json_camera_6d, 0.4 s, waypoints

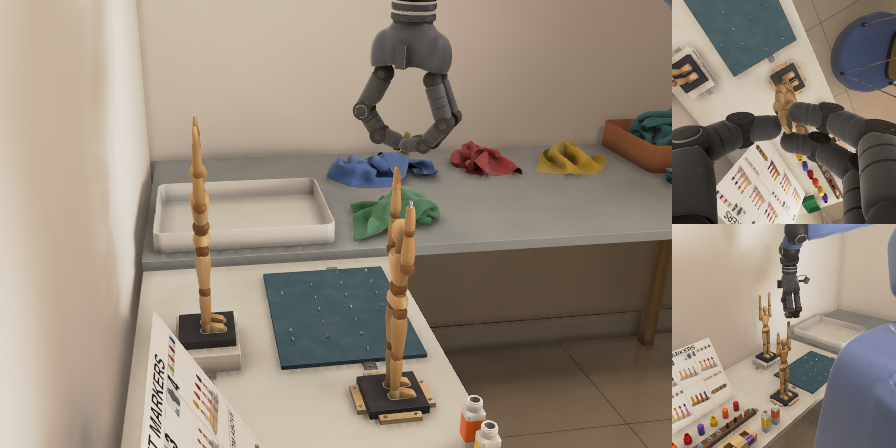R 98 -107 1068, -3 92 40, 93 17 -33, 2, tips 0 -14 158, 15 13 161, -15 8 158. Camera 709, 2 -92 -39
{"arm": {"position": [0.098, -0.107, 1.068], "rotation": [0.372, -0.358, 0.857, 0.928, 0.171, -0.332], "gripper": 0.002, "thumb": [0.000, -0.014, 0.158], "index": [0.015, 0.013, 0.161], "middle": [-0.015, 0.008, 0.158]}}

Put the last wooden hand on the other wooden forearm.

{"arm": {"position": [0.098, -0.069, 1.010], "rotation": [0.372, -0.352, 0.859, 0.928, 0.168, -0.333], "gripper": 0.000, "thumb": [0.000, -0.010, 0.156], "index": [0.015, 0.007, 0.158], "middle": [-0.015, 0.007, 0.158]}}
